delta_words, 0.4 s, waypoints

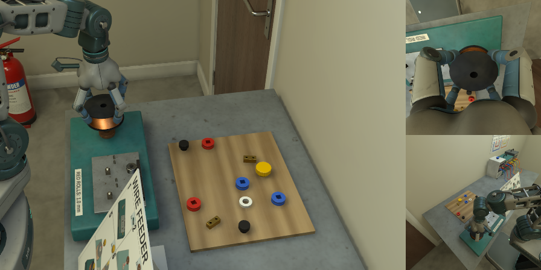R -240 819 997, 0 100 0, 67 0 74, 84, tips 0 -50 157, 52 0 157, 0 52 157, -51 0 157. Base. Camera 959, 1 67 74, 100 -2 0

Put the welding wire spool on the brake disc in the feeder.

R down 34 tipaway 0 close 14t500529491i457500483m500456484r543500483 B500500500
